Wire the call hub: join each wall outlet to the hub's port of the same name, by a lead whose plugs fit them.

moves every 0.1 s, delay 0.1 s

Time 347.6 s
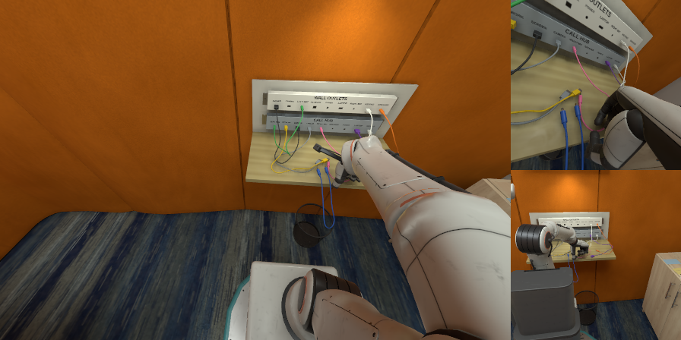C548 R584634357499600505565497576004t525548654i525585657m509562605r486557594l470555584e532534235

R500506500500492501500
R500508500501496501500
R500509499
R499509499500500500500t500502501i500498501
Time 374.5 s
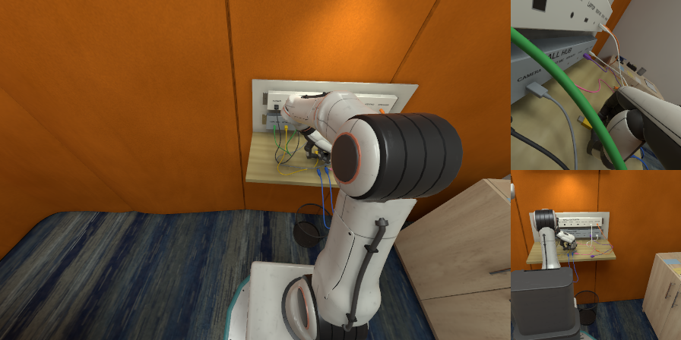C548 R571636390503600503599497490000t525555653i527576655m509562599r486557588l470557579e540536289

Rm500500496r500501496l500501497
Rm500500496r499501496l500501497
Rm500500496r499501496l500501497
R501499498
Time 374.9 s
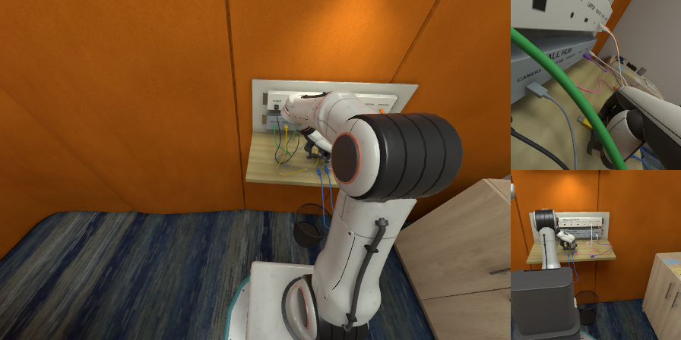C548 R571636390503600503599497490000t525555653i527576655m509561593r486558583l470558575e540536289

R501493497m500502498r500502498l500501498
R500485496501500500500
R499477495504501500500t501506498i501495498m500502499r500502499
R498470495508501499500t500503499i500498499m500500501r500501501l501499501
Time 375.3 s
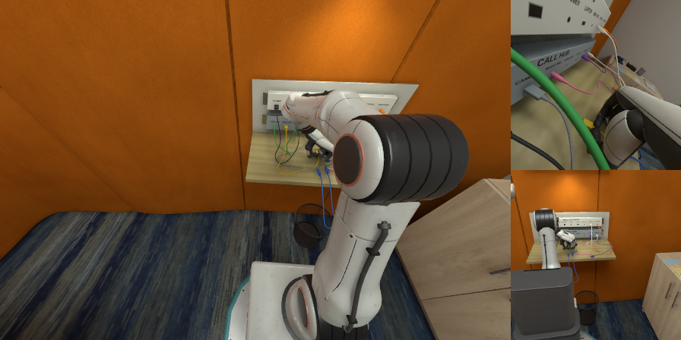C548 R571634389503600504599497490000t525555654i526576656m509563590r486560580l469559573e540536287

R496461495511501499500m500499504r500499503l501499503
R495454498510501500500m500499505r500499504l501498504
R494449504505501500500t501504498i501496498m500499505r500499504
R492452512t501505498m500500502r500500502
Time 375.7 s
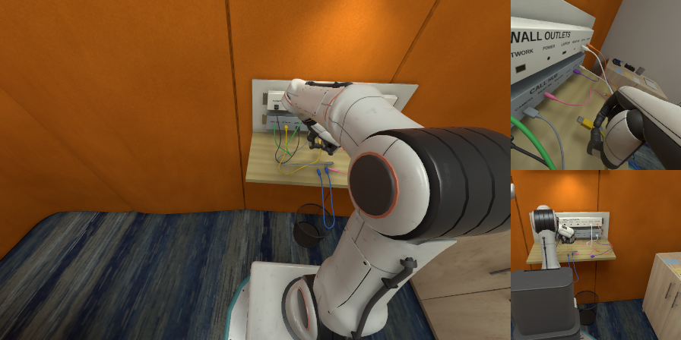C548 R570617389504598518599498488000t524555654i526577656m509562593r486559583l469558575e540532275

R490459521500500500500i501495498r499500500
R491471526t501506498m500501499r499500499l500501499
R493485526m500501498r500501498
R495495521t500503499i500497499m500500499r500500499
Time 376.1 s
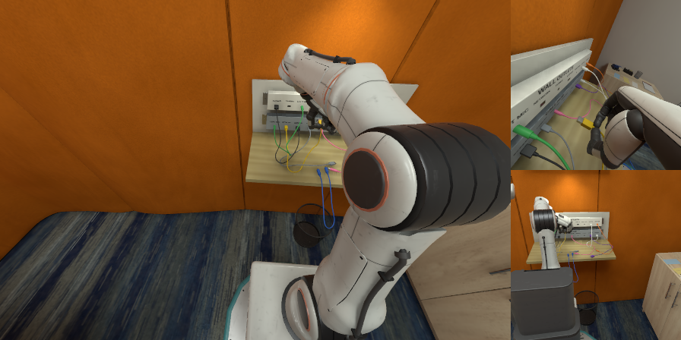C548 R566600395505598519599498487000t525555654i527577656m509562595r486559585l469557577e539534280

R498499511t500503498m500499501r500500501l501499501
Ri501496498m500499503r500499502l501499502
hold
hold
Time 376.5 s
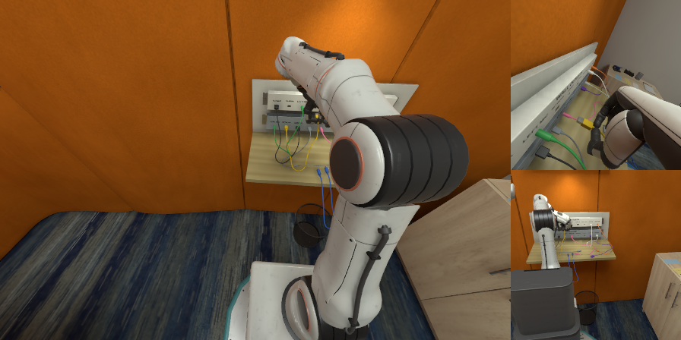C548 R565598402505598518599498487000t524555655i526577657m510562595r486559584l469557576e538535286

R500499509501501498500
R500498519501503496500
R500499522501503495500
R501499520501503496500
